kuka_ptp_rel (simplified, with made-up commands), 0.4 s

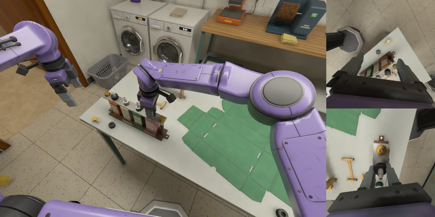R joints 110 -7 66 69 93 88 139, 487 110 156, 0 0 -100, -99 12 0, 32. L joints 151 69 36 102 -35 -112 -12, 465 402 256, 0 0 -100, 95 31 0, 93. Torso joints 799. Base. Camera 126 11 649, 62 8 -78, 13 -99 0

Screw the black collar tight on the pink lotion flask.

R: PTP_REL {A1 0.63, A2 0.13, A3 0.27, A4 -0.02, A5 0.13, A6 0.55, A7 -0.41}
R: GRIP(47.0)
L: PTP_REL {A1 -2.91, A2 -5.62, A3 -0.37, A4 1.33, A5 -0.70, A6 7.70, A7 9.10}
